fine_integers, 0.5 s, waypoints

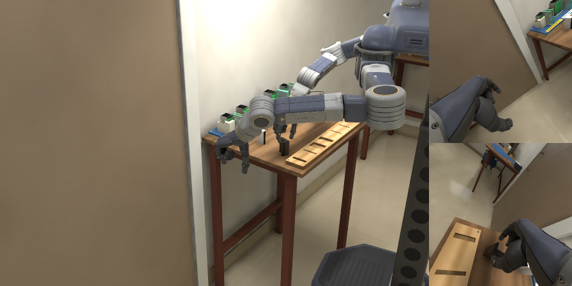R 386 119 74, 0 0 -100, 48 88 0, 25, tips 15 19 124, 15 74 125, 7 43 74, -10 41 65, -21 39 59. L 389 539 180, 0 0 -100, -96 26 0, 43, tips 15 -7 125, 15 -86 125, 6 -43 74, -10 -40 66, -21 -39 59. Base. Camera -155 1599 880, 44 -77 -46, -88 -48 -3
38576,11908,7433,-7740,-30419,-5,2496,1475,1857,12415,1498,7372,12522,662,4333,7404,-1008,4073,6542,-2144,3881,5949,38949,53878,17985,-19060,24955,-6,4334,1492,-656,12450,1529,-8648,12512,621,-4332,7427,-994,-3985,6555,-2107,-3928,5946,0,0,0

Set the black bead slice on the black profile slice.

38576,11908,6033,-7878,-30398,-32,1394,1486,2603,12418,1503,6441,12558,660,4334,7414,-1010,4051,6468,-2070,3890,5876,38891,53871,18021,-19063,24860,27,4348,1490,-664,12452,1456,-8738,12593,623,-4333,7437,-998,-3987,6570,-2193,-3978,5810,-4,67,2
